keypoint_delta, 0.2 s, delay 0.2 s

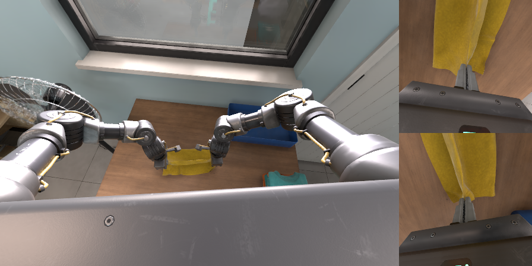R 73 799 277, -5 100 3, -5 -3 100, 2. L -173 798 264, 4 100 4, 5 4 -100, 2. Base. Camera 855, 0 88 48, 100 0 0

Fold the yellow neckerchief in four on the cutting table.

R498507497504500501504501492 L501508496498499502498500493
